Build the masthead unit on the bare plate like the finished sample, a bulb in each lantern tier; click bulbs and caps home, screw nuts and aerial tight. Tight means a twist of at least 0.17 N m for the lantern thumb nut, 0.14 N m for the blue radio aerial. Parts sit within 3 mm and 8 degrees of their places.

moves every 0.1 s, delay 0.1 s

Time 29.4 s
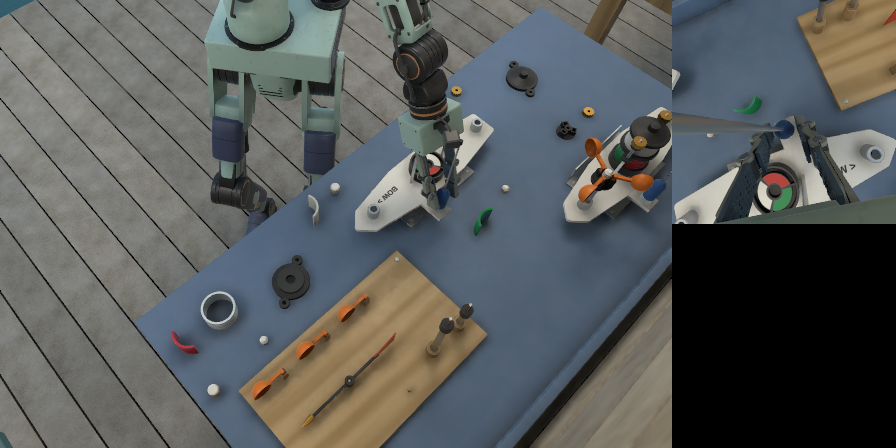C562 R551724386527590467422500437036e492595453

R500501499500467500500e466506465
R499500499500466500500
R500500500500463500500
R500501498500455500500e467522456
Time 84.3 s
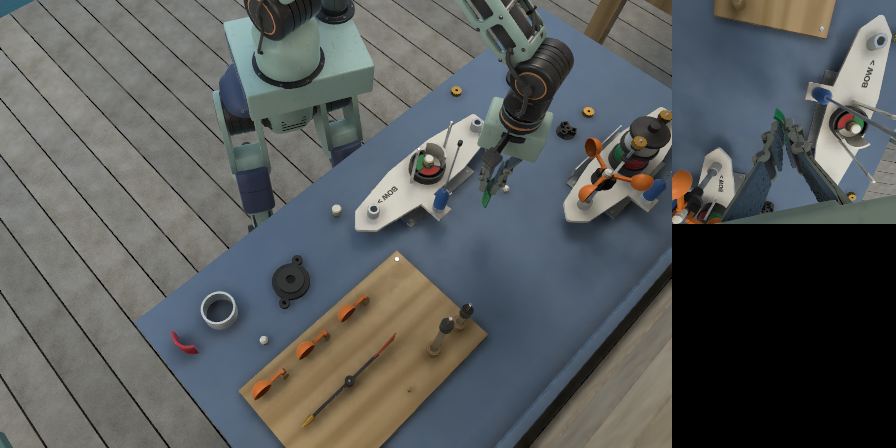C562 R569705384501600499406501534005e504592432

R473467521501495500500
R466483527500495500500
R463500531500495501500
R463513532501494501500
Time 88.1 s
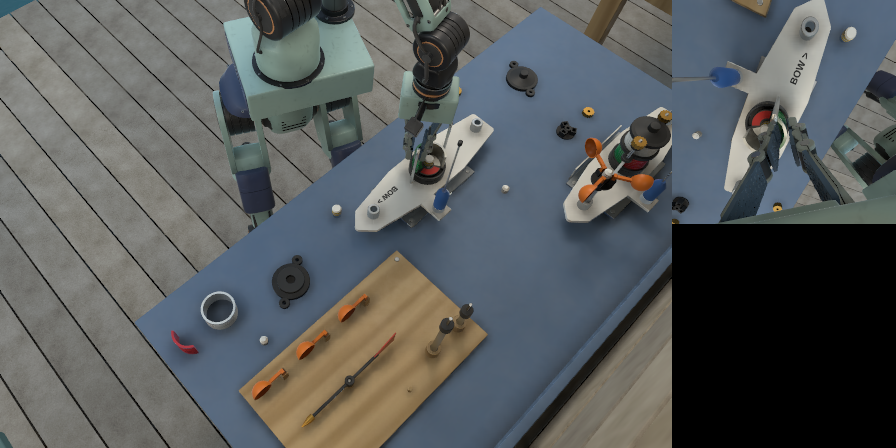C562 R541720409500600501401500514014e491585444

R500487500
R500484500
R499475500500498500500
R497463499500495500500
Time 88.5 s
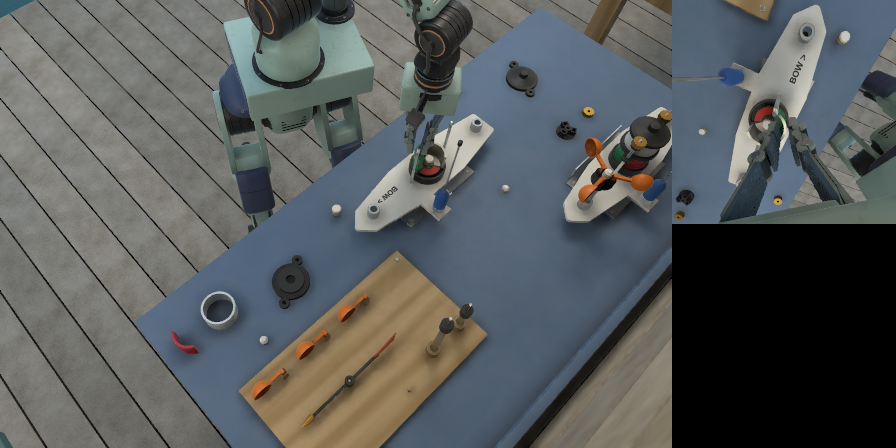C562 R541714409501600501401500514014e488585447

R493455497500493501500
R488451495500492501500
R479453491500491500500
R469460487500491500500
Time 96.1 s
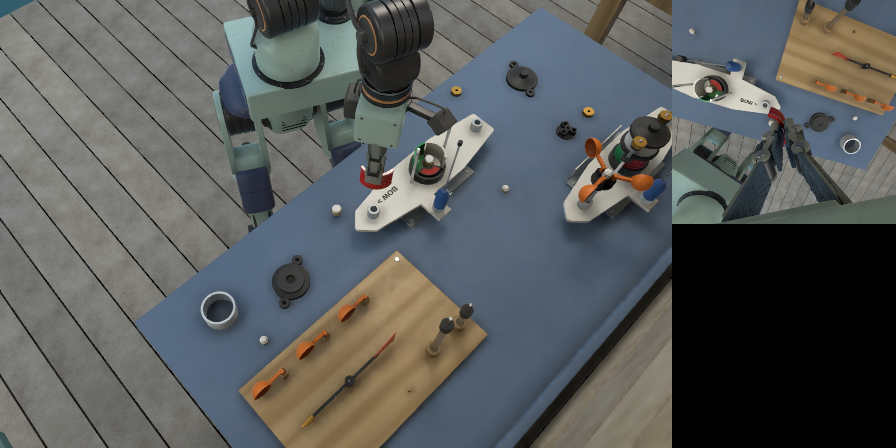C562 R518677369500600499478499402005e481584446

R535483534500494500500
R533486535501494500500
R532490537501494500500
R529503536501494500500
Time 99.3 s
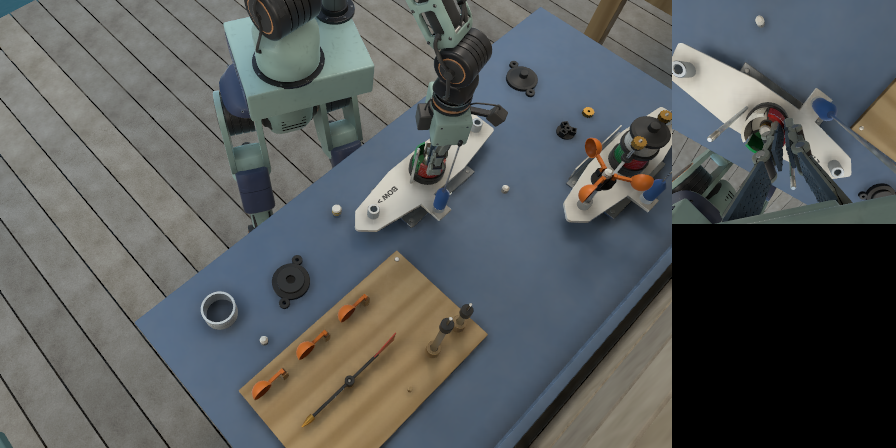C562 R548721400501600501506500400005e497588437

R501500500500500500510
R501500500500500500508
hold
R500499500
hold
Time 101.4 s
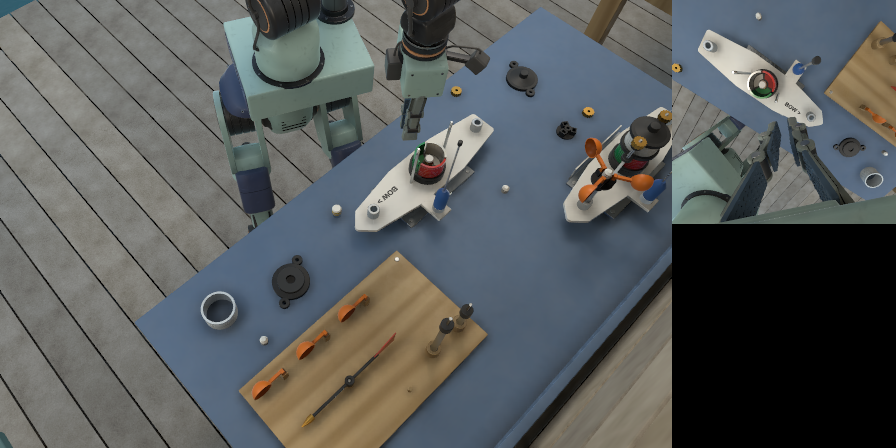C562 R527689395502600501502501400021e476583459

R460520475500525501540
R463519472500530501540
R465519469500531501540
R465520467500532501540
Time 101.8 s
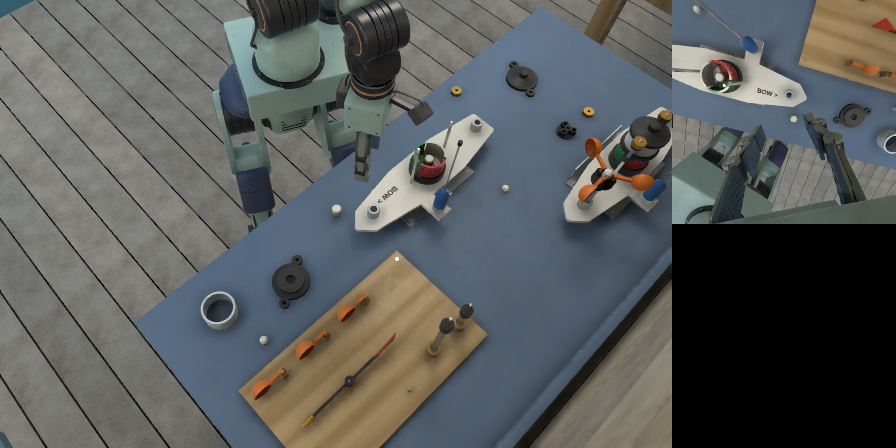C562 R510697383502600501460502408075e478583453

R467520466500532501500
R469519466499532501500
R469521465499532501500
R471523465499531501500
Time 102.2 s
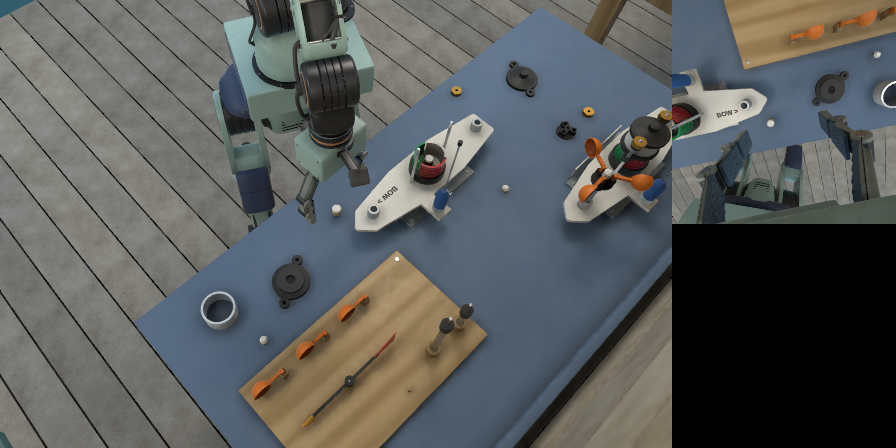C562 R495706369501600501422502438100e481585439

R472527467500532501500e512511461
R474531469500532500500
R479536474499531500500
R482540478499531501500
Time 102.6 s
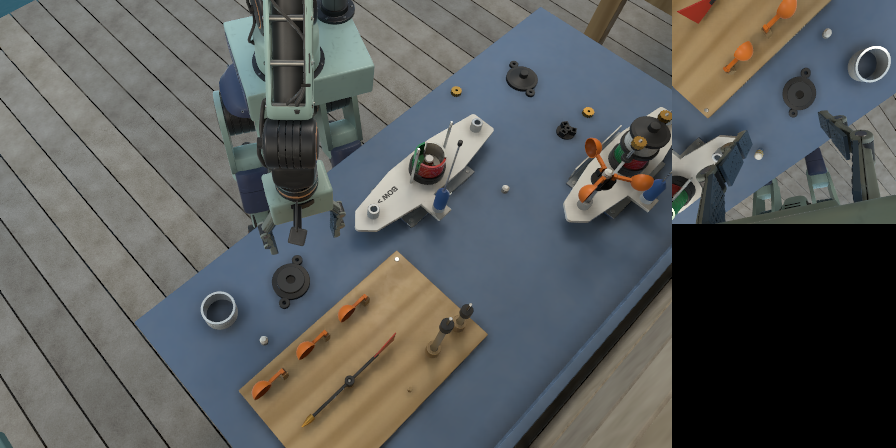C562 R484720355501600501402502482100e486591421

R487539484499529501500
R493535490499524500500
R497527496499517500500
R499520499499512500500
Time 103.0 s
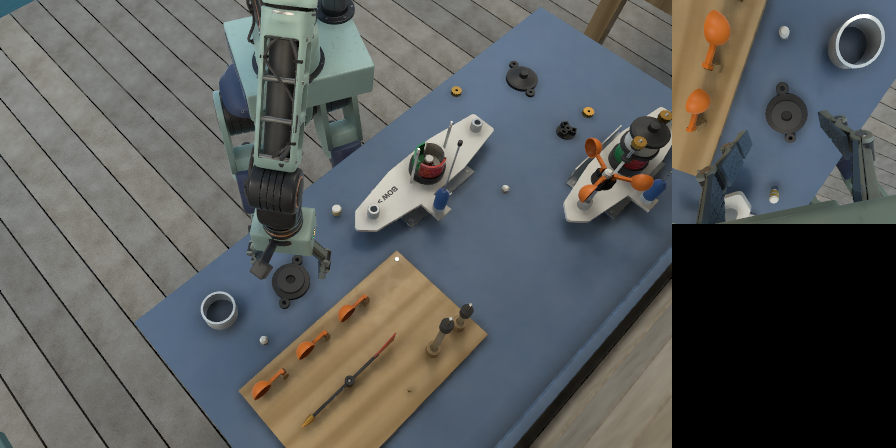C562 R479736351501600501402501518101e489599408

R501510500500506500500
hold
hold
hold
hold
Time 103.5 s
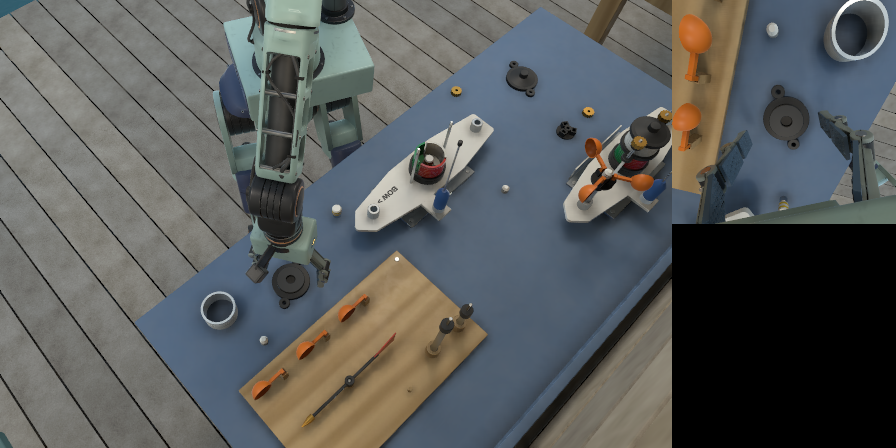C562 R479738351501600501403501524100e489600406

R498504499499499501486
R496509498
R497510499
R499509500
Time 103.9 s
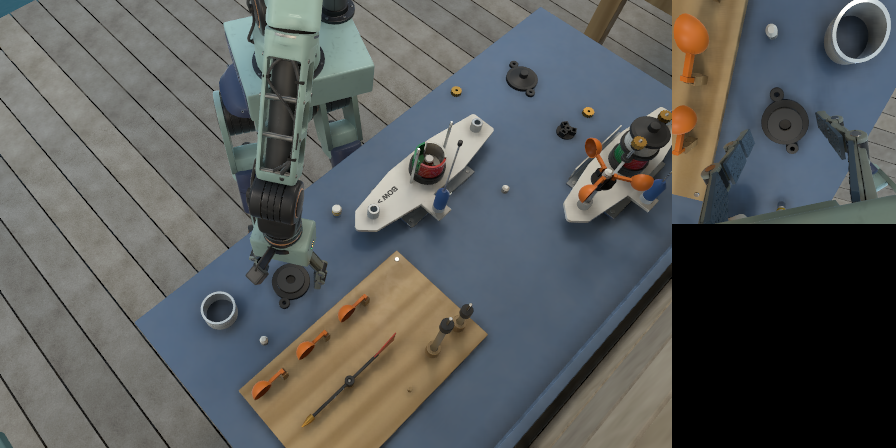C562 R478741350500600500403500523088e489601405

R500508500
R500507500
R500504500
R500502500
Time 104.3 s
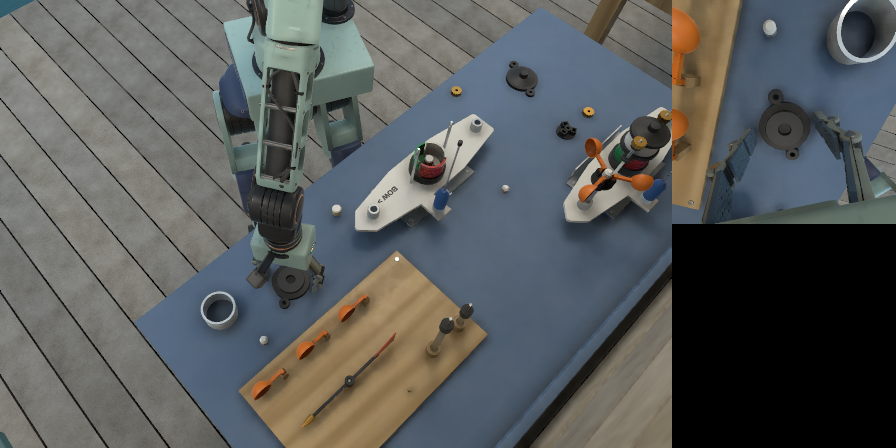C562 R478744350500600500403500523087e489603403

hold
R500500500500500500475
R500500500
hold
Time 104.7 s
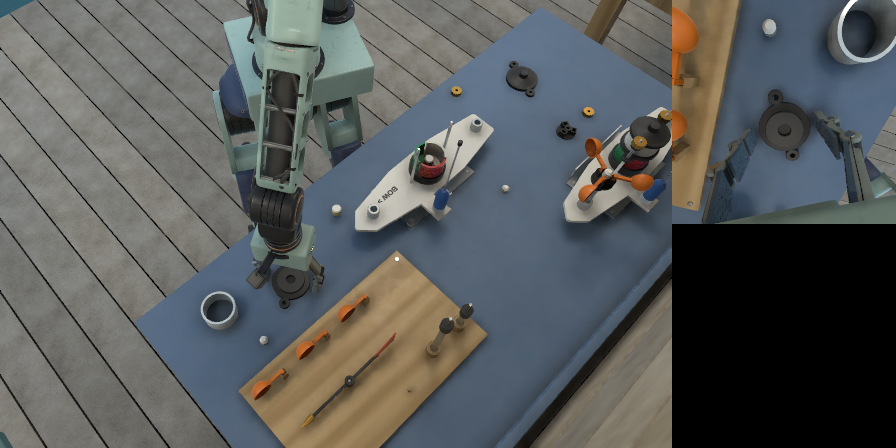C562 R478744350500600500403500523079e489603403

hold
hold
hold
hold
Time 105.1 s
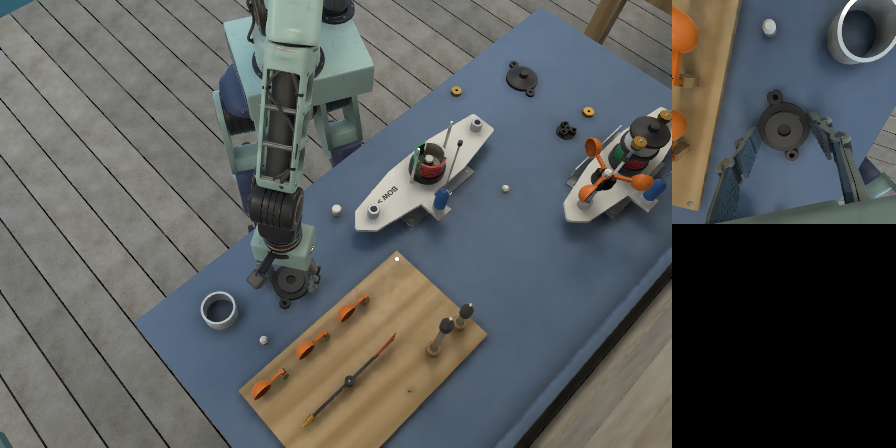C562 R478744350500600500403500523071e489603403

hold
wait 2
R500491500500501500500
R501481501500502500500
R503470505500504500500
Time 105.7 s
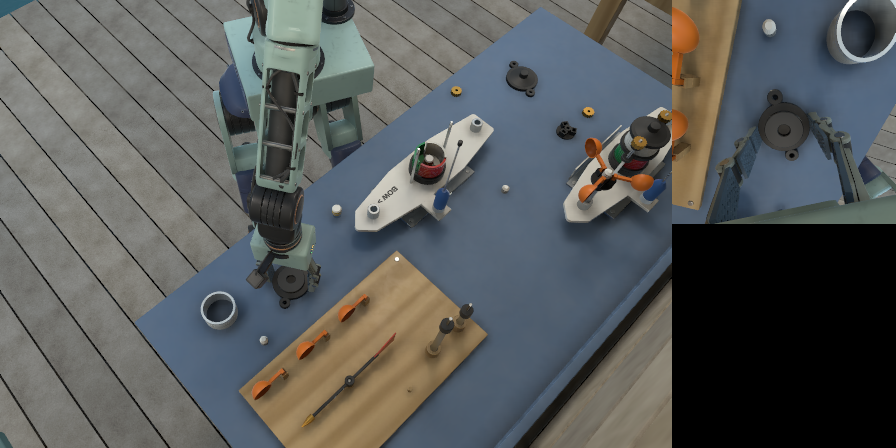C562 R478743350500600500403500523071e489602404

R505462507500506500500
R509457512500507500500
R513457518500507500500
R518460525501507500500
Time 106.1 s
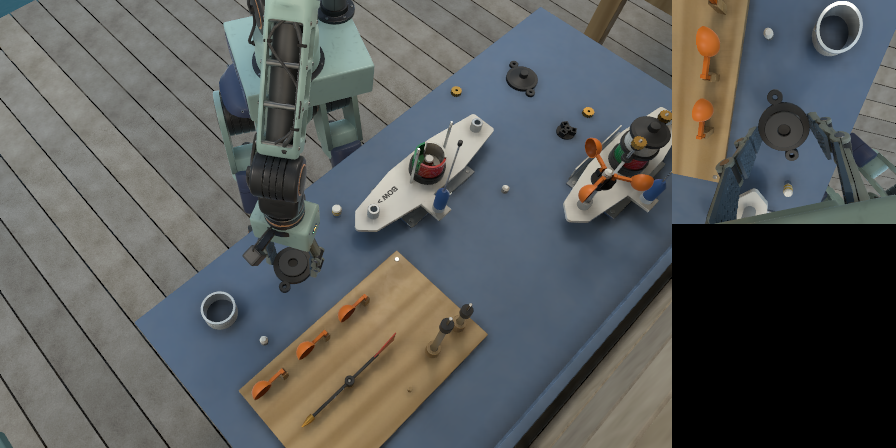C562 R481727353500600499405500531071e489594416

R522465530501508500500
R526472534501508500500
R528477537501507500500
R530481538501507500500
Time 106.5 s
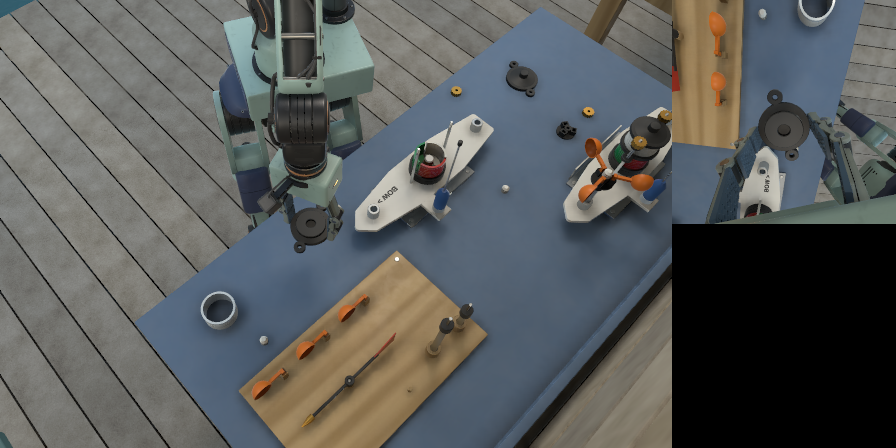C562 R492710368500600499410501544071e484585441

R531485539501507500500
R532487538501508500500
R533487538501508500500
R535487536500507500500
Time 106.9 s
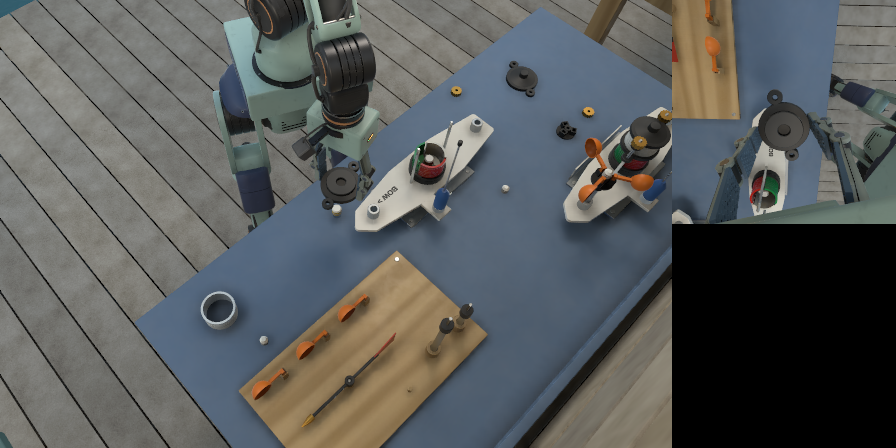C562 R506703384500600499416500554071e476583454

R537487535500507499500
R539486532501508499500
R541486528501508499500
R546488522501508500500
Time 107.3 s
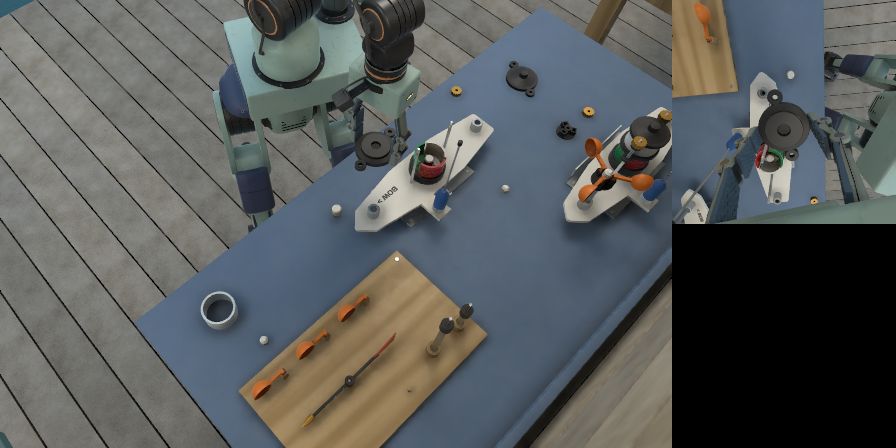C562 R521697398500600499421500562071e473583458

R548490518501508499500
R544498513501507499500
R534507509500505499500
R521513505500504499500
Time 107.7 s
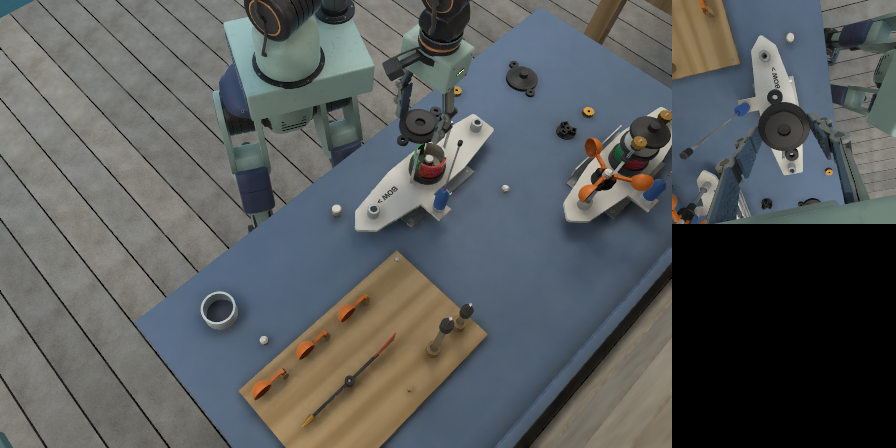C562 R543694407499600500429500571071e482583454

R509514502500503499500
R502509501
hold
R500500500
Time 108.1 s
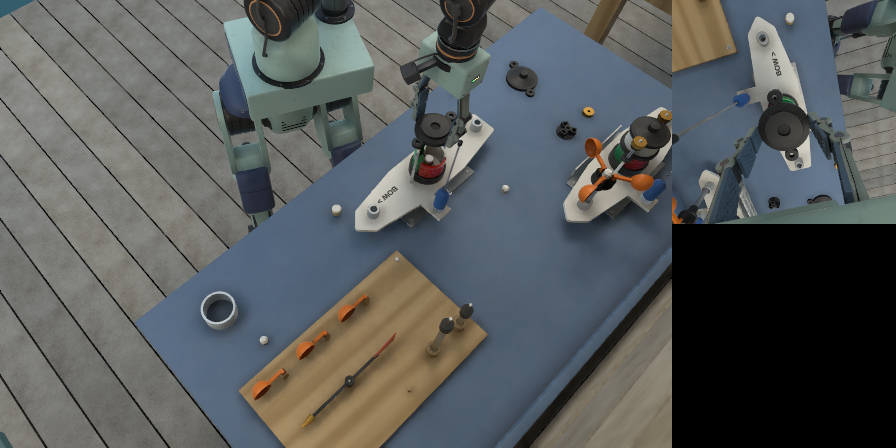C562 R547699408500600500432500573071e484584452

hold
hold
R502503500501500500500
R504506500501500499500
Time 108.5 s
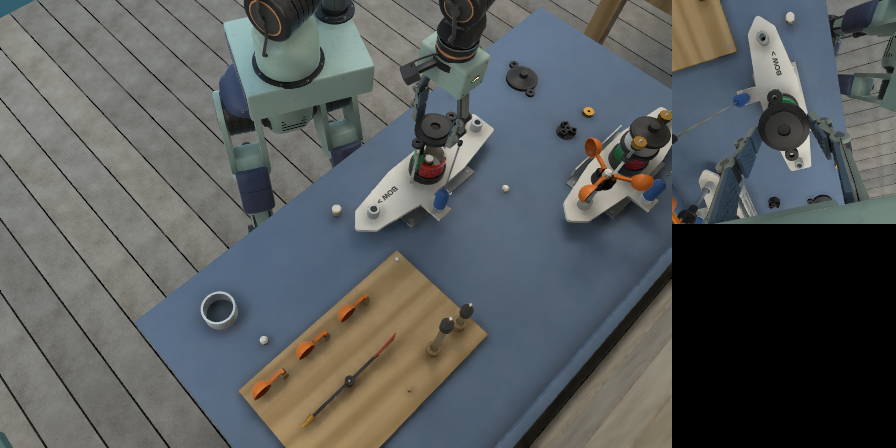C562 R547699408500600500432500573071e484584452

R504506500501500499500
R501505501
R500505500
R500507500
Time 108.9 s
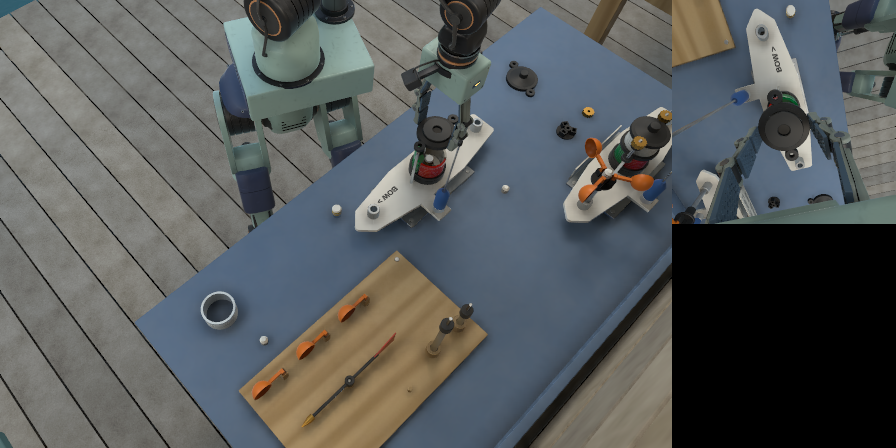C562 R548702408501600501432500573071e486584451

R500510500
R500513500
R500515501
R500515500
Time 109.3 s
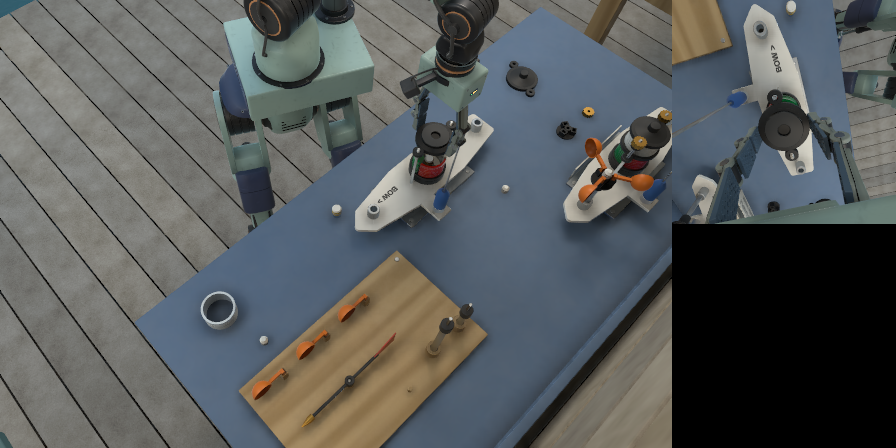C562 R548708408501600501432500573071e489584448

R500516500
R500515501
R501515501
R501514501
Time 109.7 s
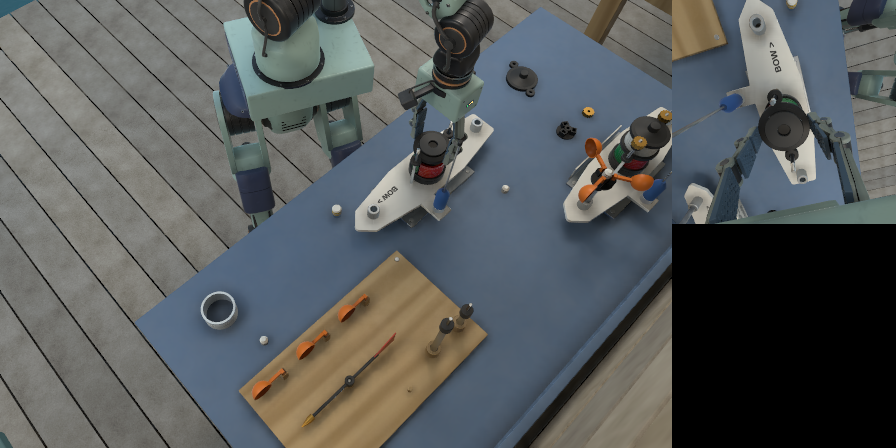C562 R548715408501600501432500573071e493586446

R501510501
R501506501
hold
hold
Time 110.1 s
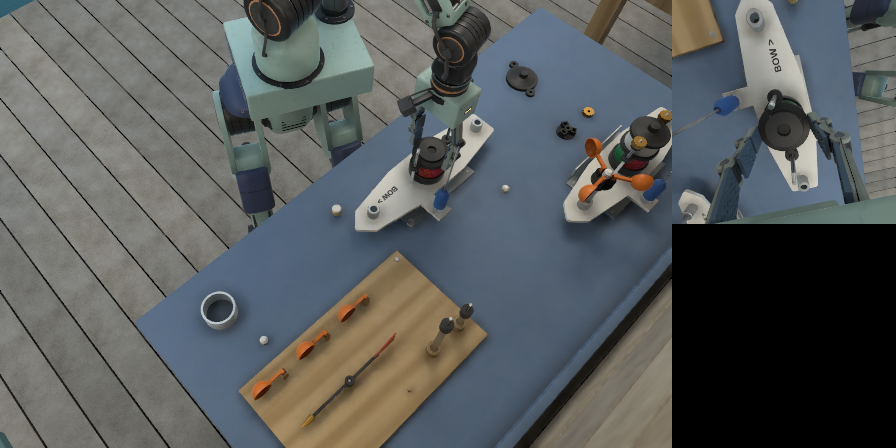C562 R548718408501600501432500573071e495586444

hold
R501500501500500500513
hold
R500500500
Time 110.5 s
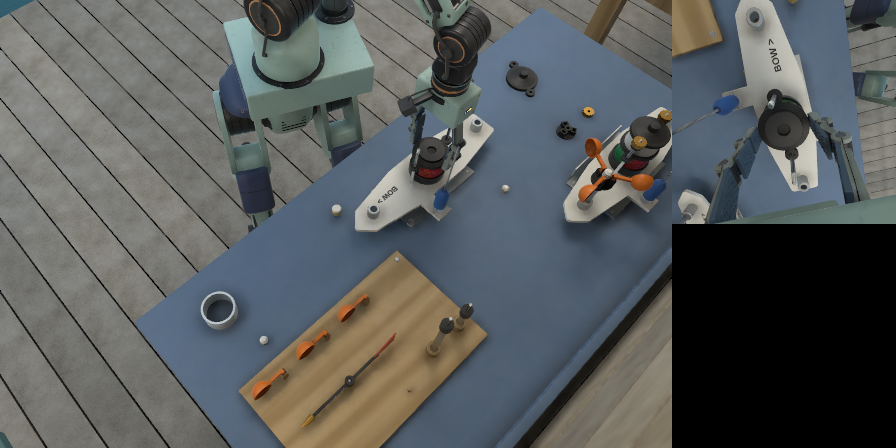C562 R548718408500600500432500573083e495586444

hold
hold
hold
R500495500
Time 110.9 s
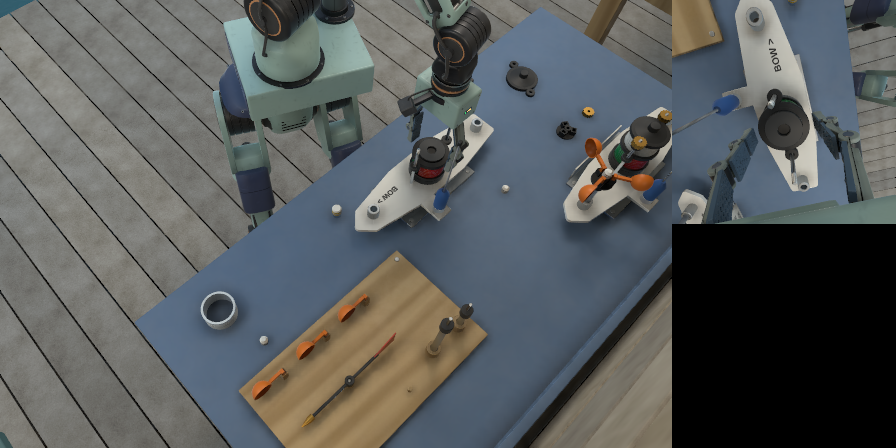C562 R548718408501600501432500573084e495586444

R500490500
R500486500
R500483500500498500462
R498476499500489500500
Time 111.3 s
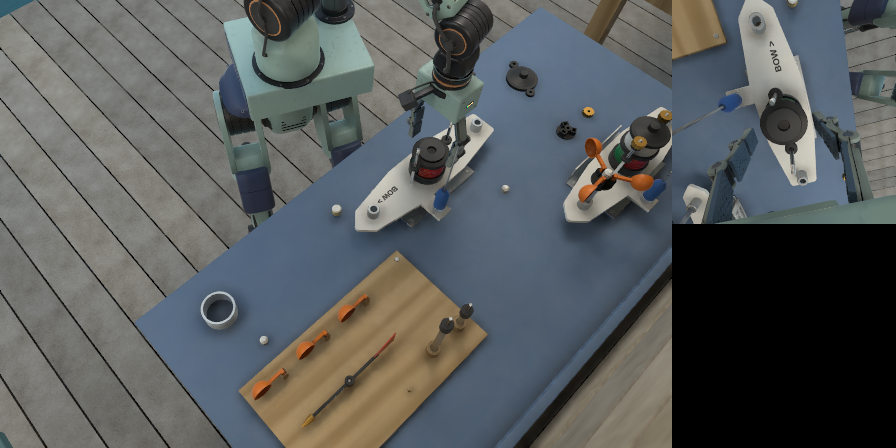C562 R548712408501600501431500572083e492585447

R494468497500479500500
R484465493500472500500
R475468489500468500500
R465480485500466501500
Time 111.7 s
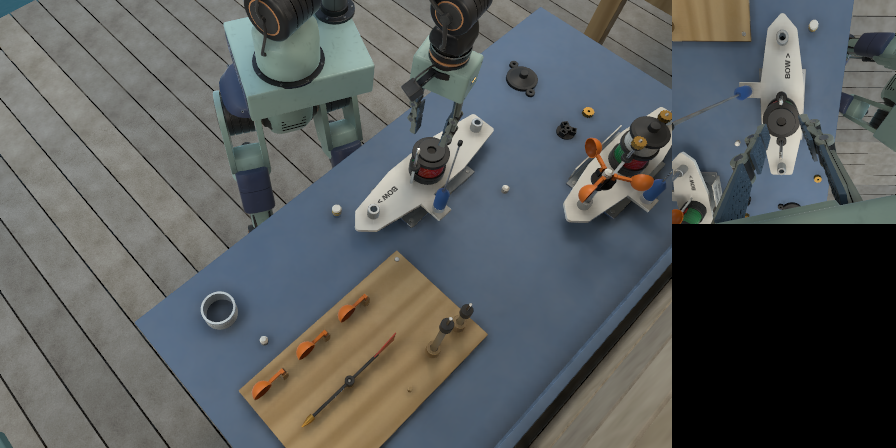C562 R541698405501600500408501540046e481583454

R459494482500467501500
R458506481500467501500
R458513482500466501500
R461519482500466501500
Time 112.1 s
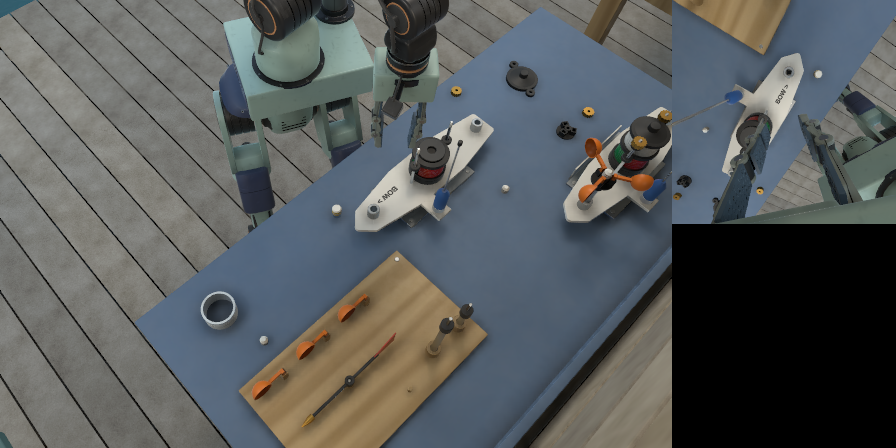C562 R523698397501600500400501490046e475583457

R462523483500467500500
R466529485500476500500
R471534488499485501500
R478540490499493501500
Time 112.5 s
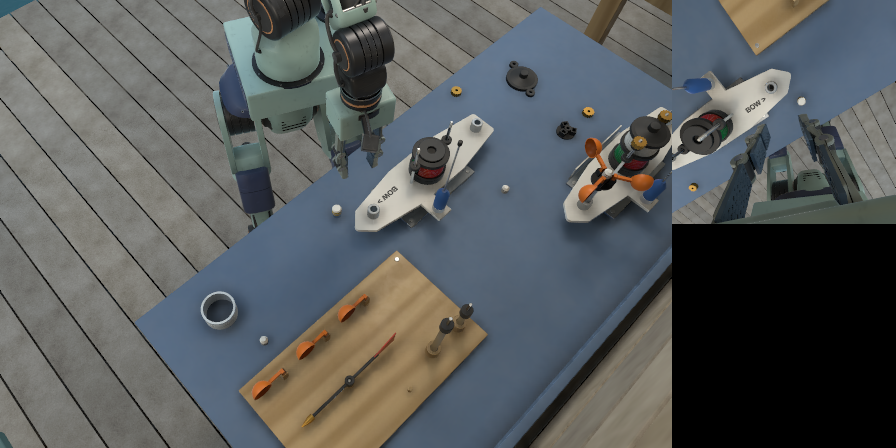C562 R507711391501600501411501455046e478583451

R483542492
R489539495e526507470
R494535498
R498526499
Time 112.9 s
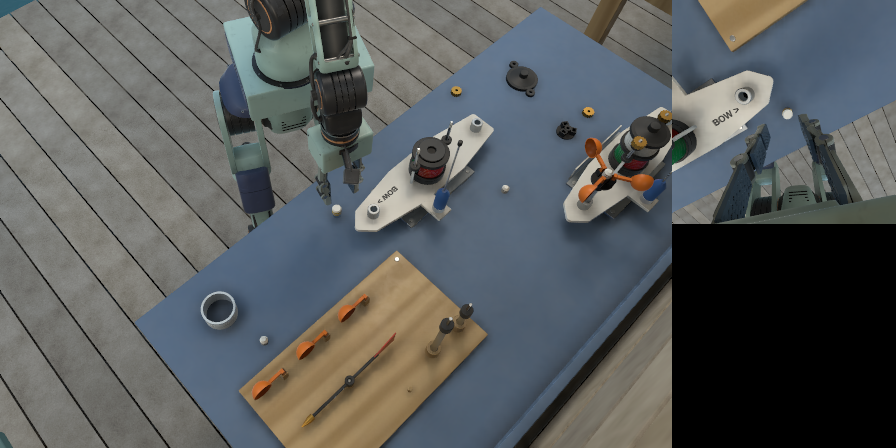C562 R502727388500600501411501454046e486585441

R499517499500500500500
R500509500
hold
hold
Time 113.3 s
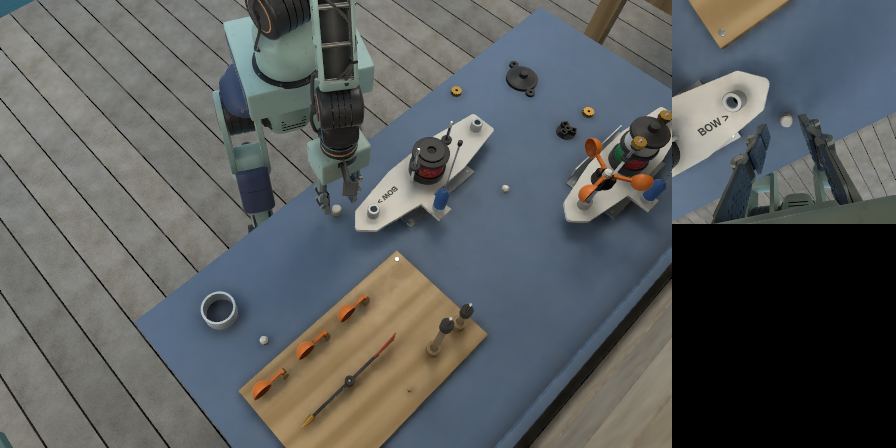C562 R501733388500600501412500453046e492588433

hold
R498505498499500500485
R497509497
R498512498
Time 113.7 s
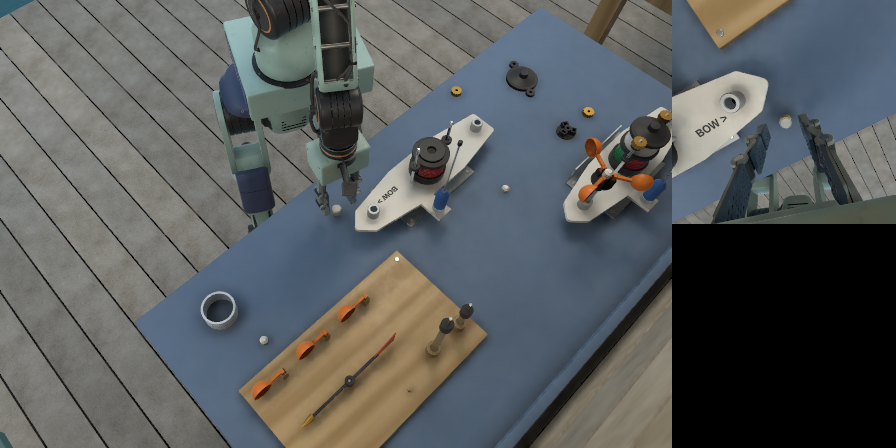C562 R501735388500600500412500453045e492588432

R500512499
R500510500
R500507500
R500504500
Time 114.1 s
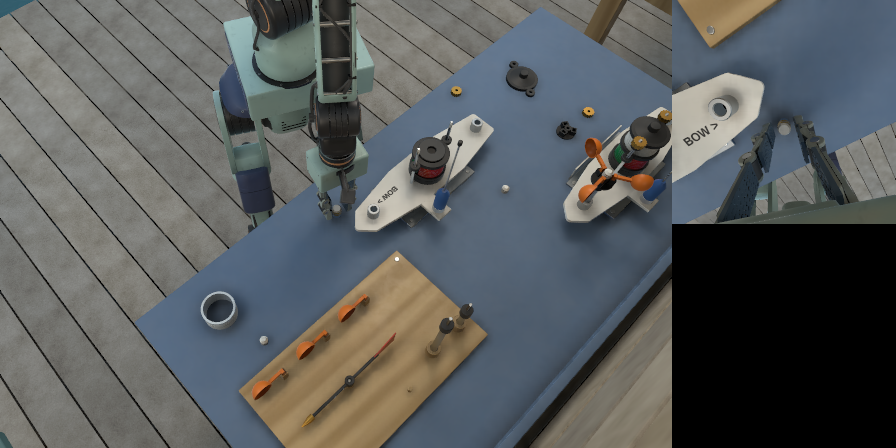C562 R501740387500600500411500454031e495591427

R500502500
hold
hold
R500500500500500500469
hold
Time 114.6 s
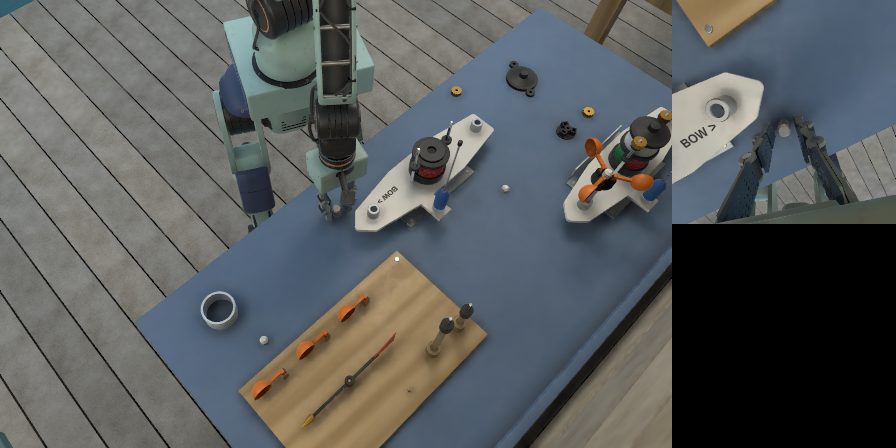C562 R501740387500600500412500453031e495591426

hold
hold
hold
hold
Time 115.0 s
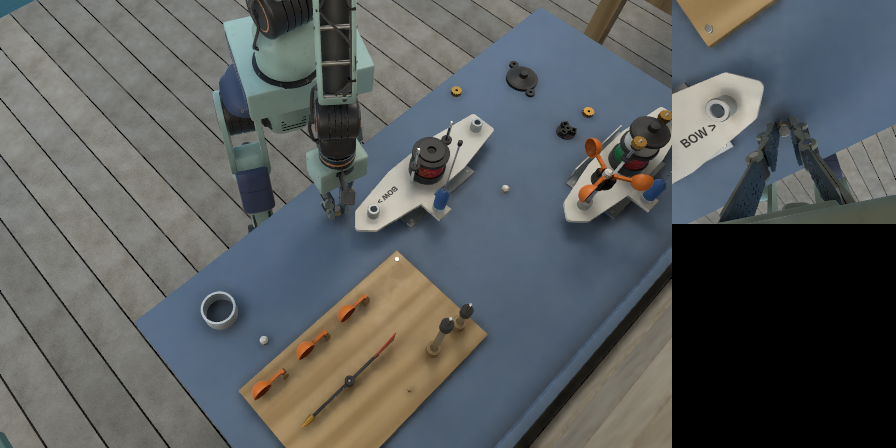C562 R501740387500600500412500453018e495591426

hold
hold
R500491500
R501481501
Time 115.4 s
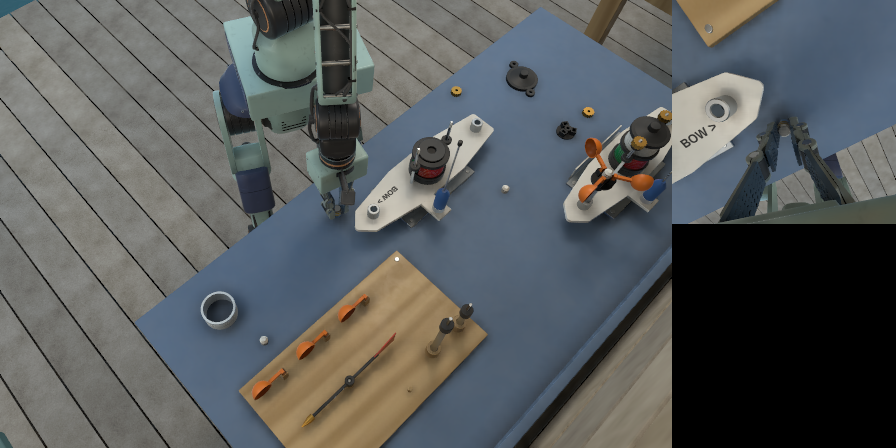C562 R501740387500600500412500453017e495591426

R503470504
R506462506
R512458512
R518458519500502501500
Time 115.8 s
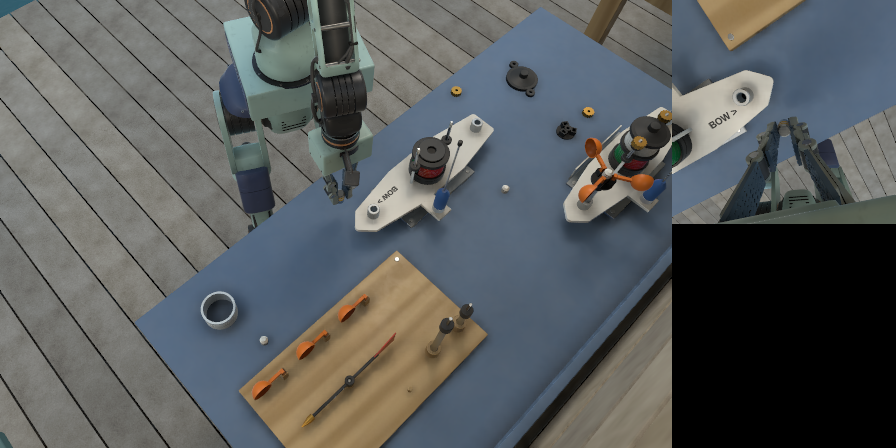C562 R504723390501600499412500453017e485584444

R526466525500507501500
R532474530501513500500
R537482532501516500500
R541486531501517500500
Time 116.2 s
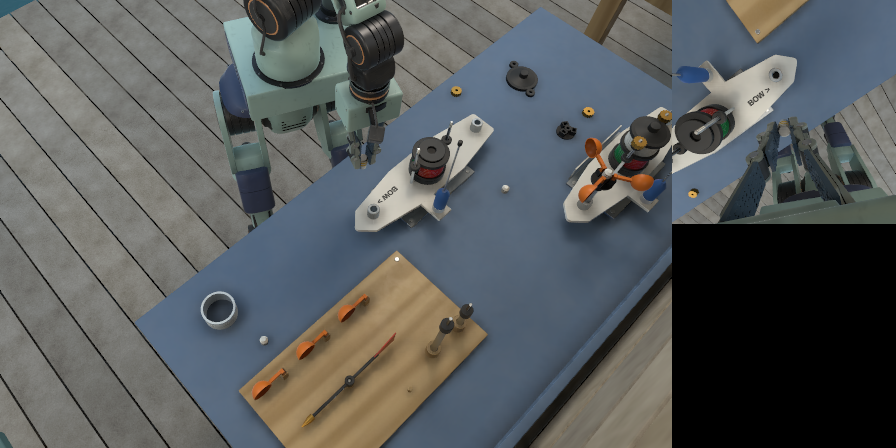C562 R518710402499600499405499469017e475583455

R546488525501517499500
R548488517501517499500
R545490505501515499500
R539493496500513499500
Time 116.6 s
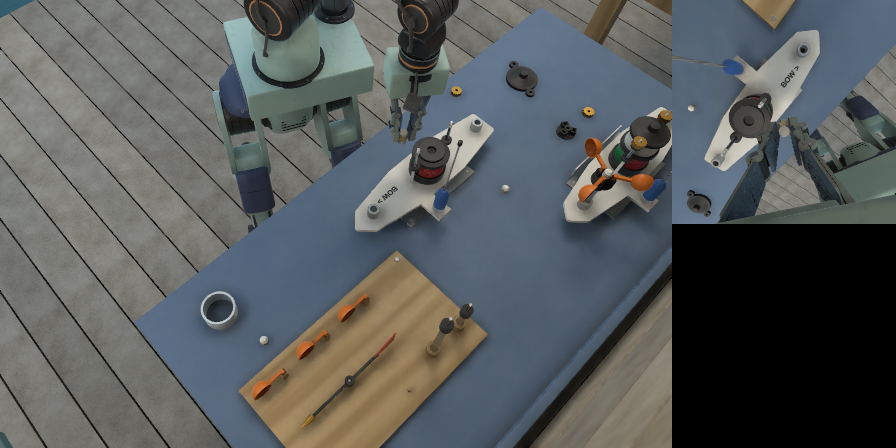C562 R537705409499600499400499493017e481583454

R530497494500510499500
R520499495500506499500
R510500497500503499500
hold
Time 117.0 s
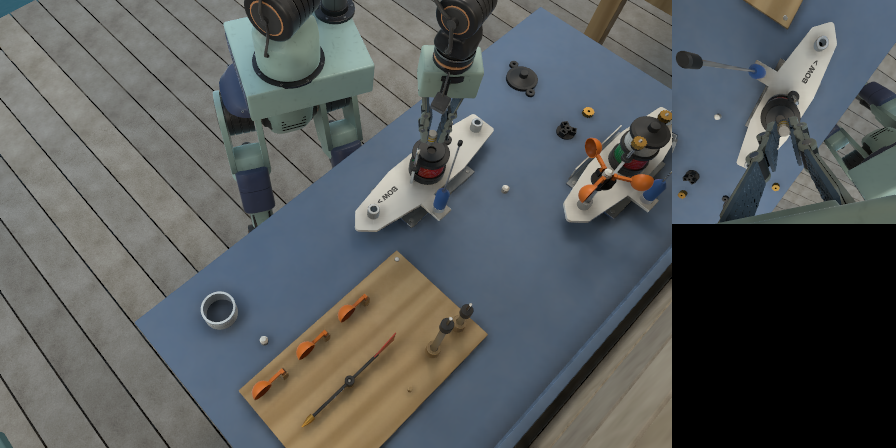C562 R547704407500600500400500504017e488584450

hold
hold
R502508501
R503516502
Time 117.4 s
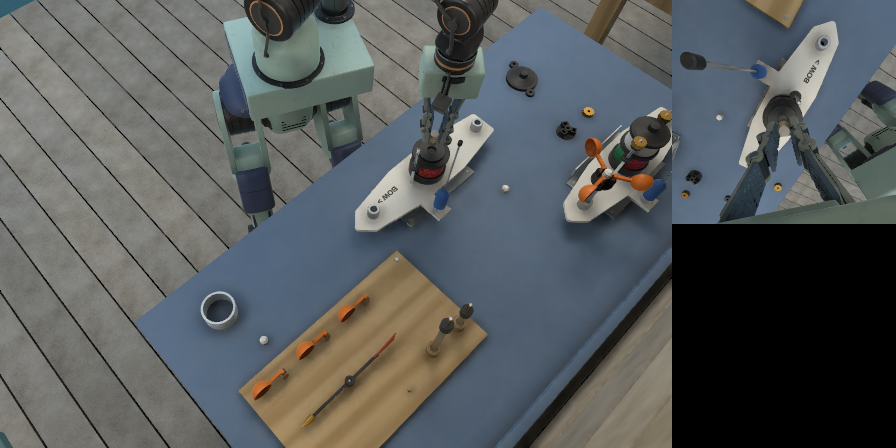C562 R547706407500600500400500504017e488584450

R503514502501500500500
R501508501
R499505500
R499506500
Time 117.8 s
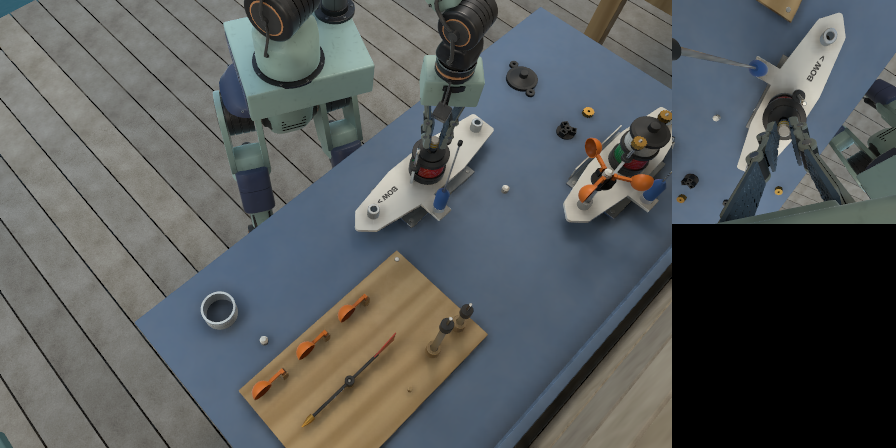C562 R548710408500600500400500504017e491585448

R500505500
R500504500
R500503500
hold
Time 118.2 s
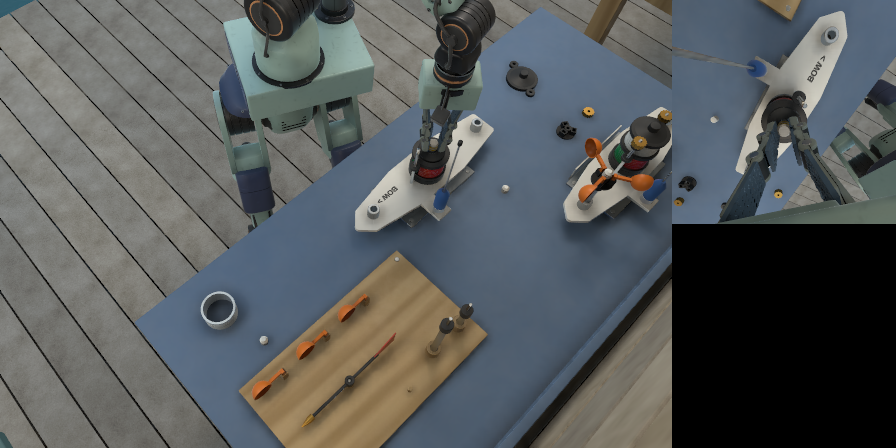C562 R548712408500600500400500504017e492585447

hold
R500504500
R500507500
R500510500
R500512500
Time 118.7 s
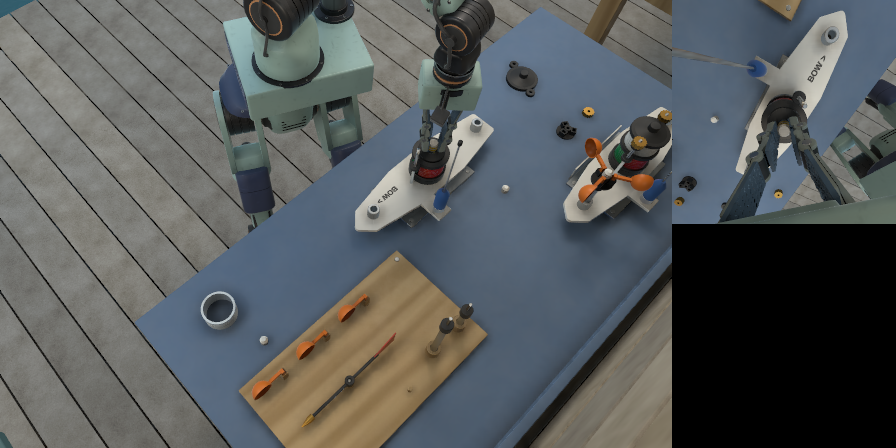C562 R548712408501600500400501504017e493585447

R500514500500500500500
R501516501
hold
hold
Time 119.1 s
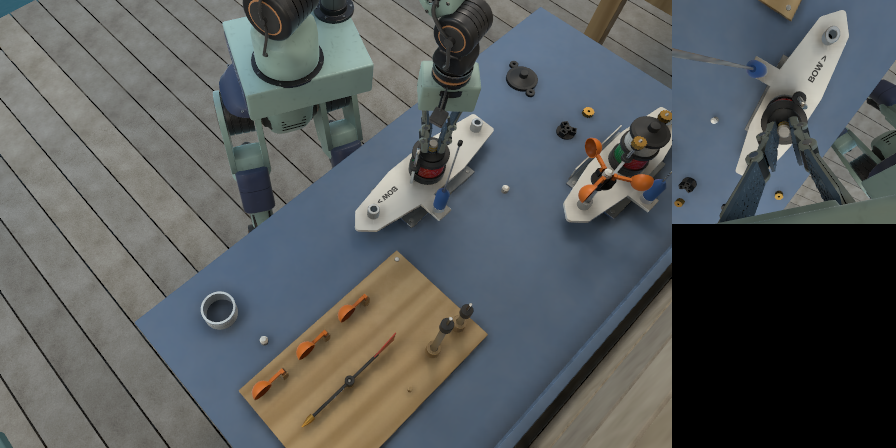C562 R548713407501600500400501504017e493585447

hold
R501509501
R500505501
R500501501
R500498501
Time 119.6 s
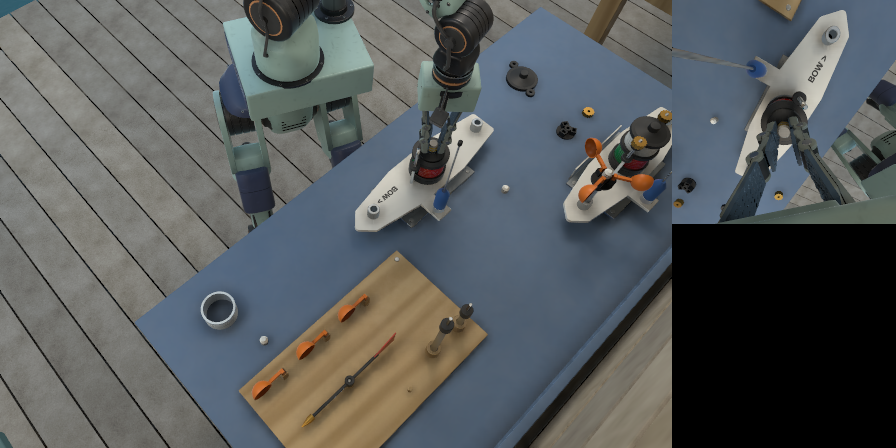C562 R548713407501600500400501504017e493585447

R500497501
R501497500
hold
hold
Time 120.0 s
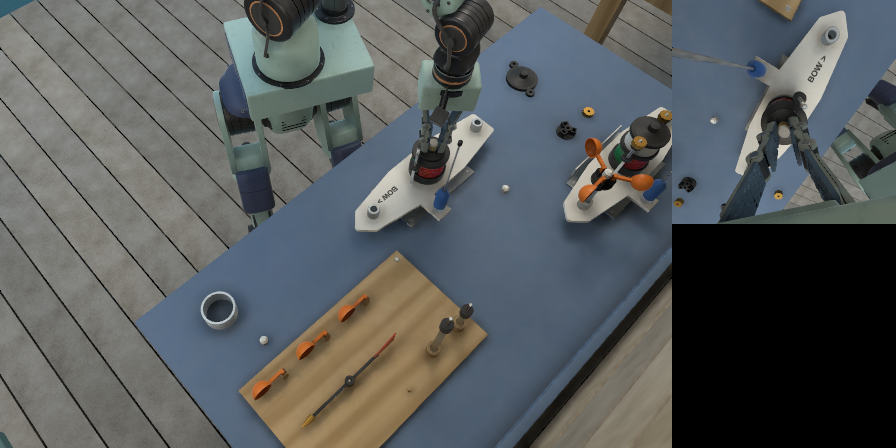C562 R548712407500600500400500504017e492585447

R500502501
R501503501500500500511
hold
hold
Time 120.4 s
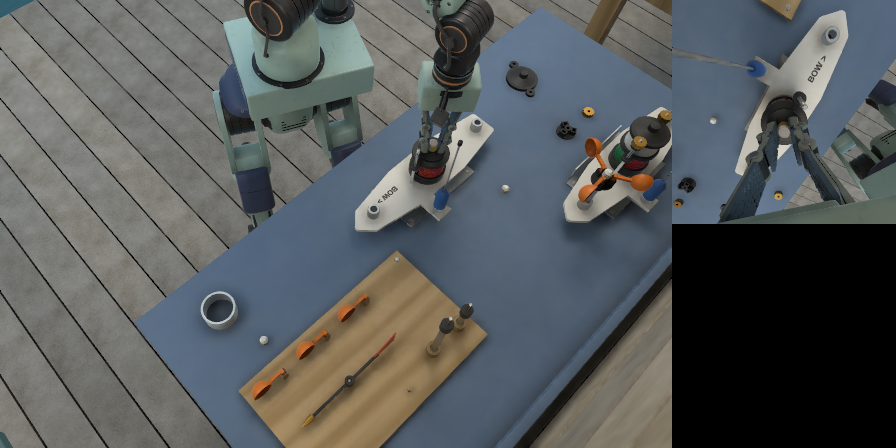C562 R548713408500600500400500504023e493585447

hold
hold
hold
R499493499
R499486499
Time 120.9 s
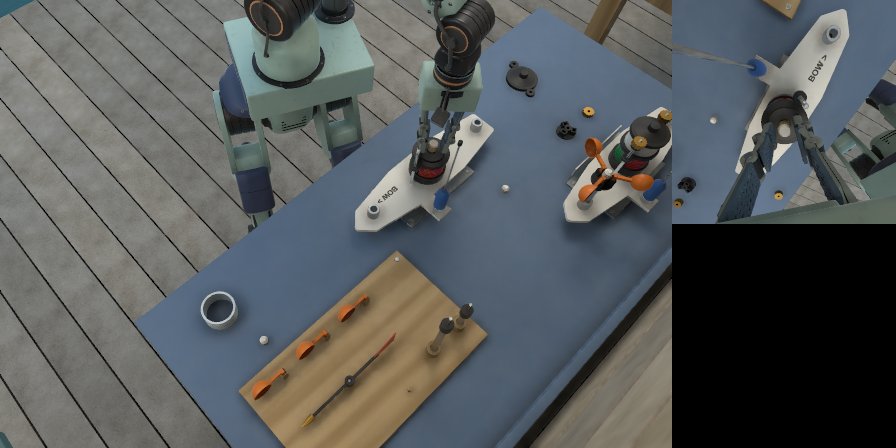C562 R548713408500600500400500504028e493585447

R500481500
R499478500
R494472498
R486469496
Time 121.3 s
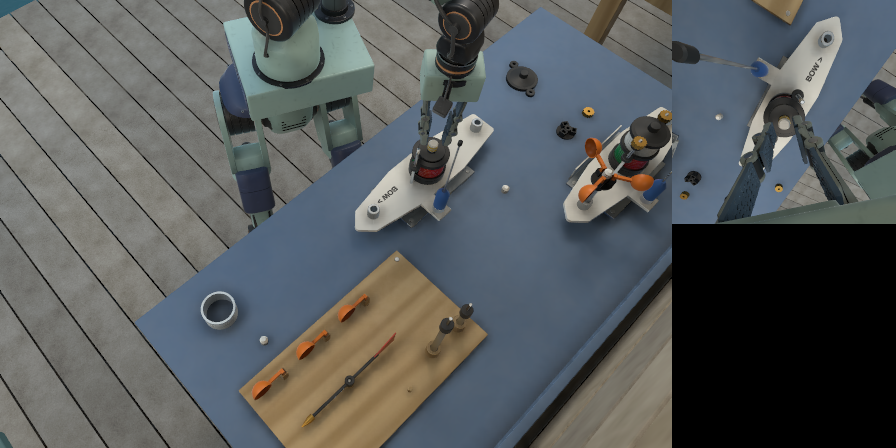C562 R548705408500600500400500504028e488584450

R471476491
R459485486
R453496485
R452503483
